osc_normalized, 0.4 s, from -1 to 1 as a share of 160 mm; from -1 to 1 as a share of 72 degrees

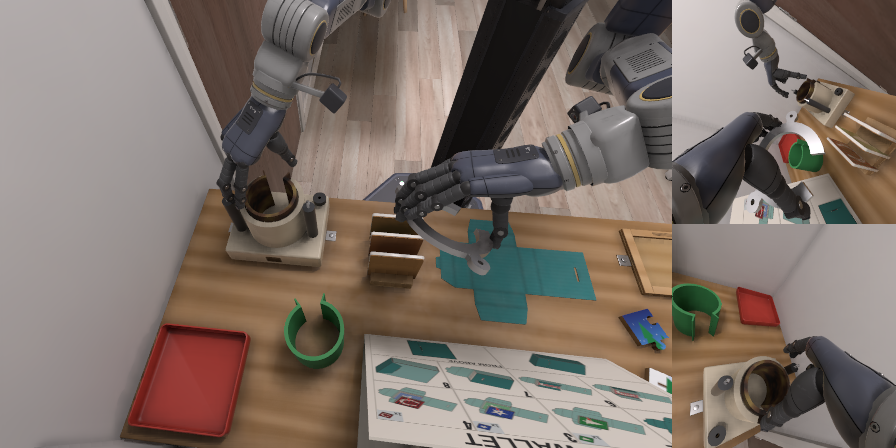R 554 -79 186, -1 0 -100, 100 -1 -1, 96, tips 15 -12 123, 23 106 124, 6 106 125, -10 40 66, -22 39 60. L 447 194 251, 44 -2 -90, -41 88 -22, 96, tips 15 23 118, 22 -110 122, 4 -110 124, -12 -106 122, -27 -101 104. Base. Camera 704 263 640, -33 -37 -86, -72 69 -2

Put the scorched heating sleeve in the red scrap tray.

[0.001, -0.005, -0.054, 0.000, 0.000, 0.000, -1.00, 0.000, 0.000, 0.000, 0.000, 0.000, 0.000, 0.000, 0.000, 0.000, 0.000, 0.000, 0.000, 0.000, 0.000, 0.000, 0.000, 0.000, 0.000, 0.000, 0.000, 0.000, -1.00, 0.000, 0.000, 0.000, 0.000, 0.000, 0.000, 0.000, 0.000, 0.000, 0.000, 0.000, 0.000, 0.000, 0.000, 0.000, 0.000, 0.000, 0.000]
